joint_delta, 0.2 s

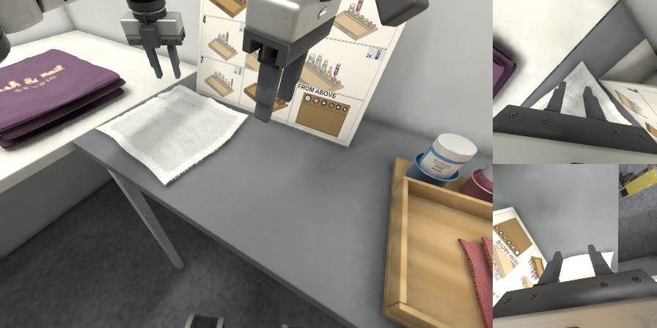R joints 118 20 -90 99 -65 88 20, 380 -4 147, 6 11 -99, -87 49 0, 49. L joints 105 23 -105 43 -77 88 -156, 623 250 65, 10 1 -99, 9 -100 0, 34. Torso joints 228. Base. Head 6 47. Camera 119 8 301, 68 7 -73, 10 -99 0

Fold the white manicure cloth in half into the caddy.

R492483494486491493502500 L499503501498505505516500 B500500500 E499500
